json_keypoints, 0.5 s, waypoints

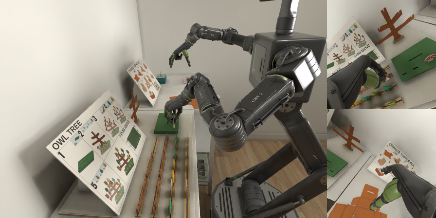R 477 -296 275, 0 0 -100, 100 8 0, 96, tips 15 -12 123, 24 105 124, 6 106 125, -10 40 66, -21 39 60. L 468 119 114, 7 -2 -100, -99 -11 -7, 0, tips 15 -39 124, 24 -51 126, 6 -52 124, -10 -43 56, -22 -42 51. Base. Camera 339 877 554, 20 -87 -44, -98 -19 -7
{"right": {"points": [476.2, -295.8, 394.7, 418.7, -300.5, 274.6, 534.4, -291.5, 274.9], "thumb": [15.0, -12.3, 123.0], "index": [23.9, 105.4, 124.4], "middle": [6.1, 106.3, 125.3], "ring": [-9.6, 39.9, 66.5], "little": [-21.0, 38.5, 59.9]}, "left": {"points": [459.9, 121.1, 233.8, 458.2, 118.0, 113.5, 478.0, 120.3, 114.8], "thumb": [14.7, -38.7, 123.9], "index": [23.9, -50.6, 125.8], "middle": [5.7, -52.2, 124.5], "ring": [-10.4, -42.5, 55.7], "little": [-21.9, -41.6, 50.8]}, "base": [0.0, 0.0, 0.000]}

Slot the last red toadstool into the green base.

{"right": {"points": [476.6, -295.9, 394.7, 418.7, -300.5, 274.7, 534.4, -291.5, 274.7], "thumb": [14.9, -12.0, 123.1], "index": [22.6, 105.6, 124.2], "middle": [5.4, 106.3, 125.3], "ring": [-9.7, 39.9, 66.7], "little": [-21.1, 38.6, 60.2]}, "left": {"points": [472.7, 61.2, 203.7, 471.9, 57.4, 83.4, 491.7, 59.9, 84.8], "thumb": [18.7, -57.7, 115.9], "index": [20.9, -38.6, 120.8], "middle": [5.7, -45.2, 121.5], "ring": [-9.7, -42.1, 56.1], "little": [-21.1, -40.8, 51.3]}, "base": [-0.6, 0.1, 0.000]}
